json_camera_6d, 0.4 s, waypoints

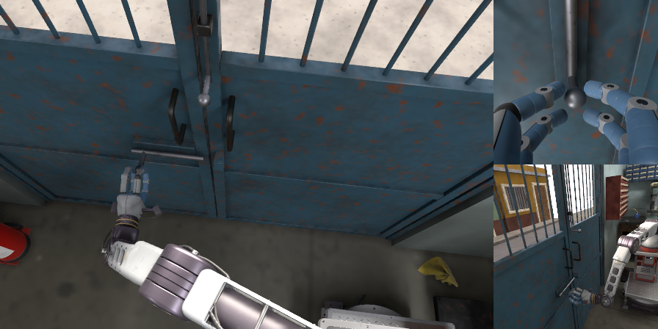R -334 26 1051, 3 -85 52, -3 52 85, 20, tips 19 -19 145, 18 17 144, -18 16 145, -18 -18 144. Camera 1725, 4 -43 -90
{"arm": {"position": [-0.334, 0.026, 1.051], "rotation": [0.999, 0.038, 0.014, -0.031, 0.522, 0.853], "gripper": 0.020, "thumb": [0.019, -0.019, 0.145], "index": [0.018, 0.017, 0.144], "middle": [-0.018, 0.016, 0.145], "ring": [-0.018, -0.018, 0.144]}}

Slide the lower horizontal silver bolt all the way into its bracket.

{"arm": {"position": [-0.334, 0.013, 1.060], "rotation": [0.999, 0.035, 0.015, -0.031, 0.521, 0.853], "gripper": 0.016, "thumb": [0.019, -0.015, 0.147], "index": [0.018, 0.016, 0.146], "middle": [-0.018, 0.013, 0.147], "ring": [-0.018, -0.017, 0.146]}}
